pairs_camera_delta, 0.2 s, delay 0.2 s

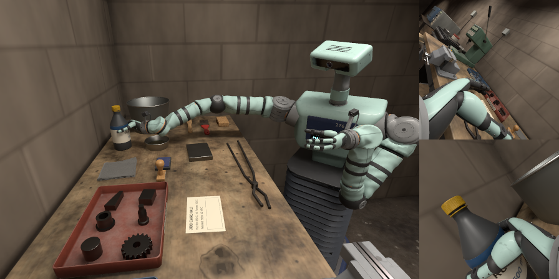R -420 -51 1026, -89 29 -34, -44 -35 83, 80, tips 13 -10 103, 18 87 105, 4 79 106. L 301 -8 684, -94 -15 30, 33 -40 85, 81, tips 13 10 103, 20 -89 104, 6 -89 105. Camera 455, -1 -92 -40

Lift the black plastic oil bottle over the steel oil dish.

R: position x=+0 y=+0 z=+0 rotation rx=+0.1 ry=+0.0 rz=+0.1 grip=-15 thumb thumb_x=+1 thumb_y=+32 thumb_z=+3 index index_x=-1 index_y=-23 index_z=+4 middle middle_x=+0 middle_y=-3 middle_z=+1 | L: position x=+0 y=+0 z=+0 thumb thumb_x=+0 thumb_y=+0 thumb_z=+0 index index_x=+0 index_y=+0 index_z=+0 middle middle_x=+0 middle_y=+0 middle_z=+0
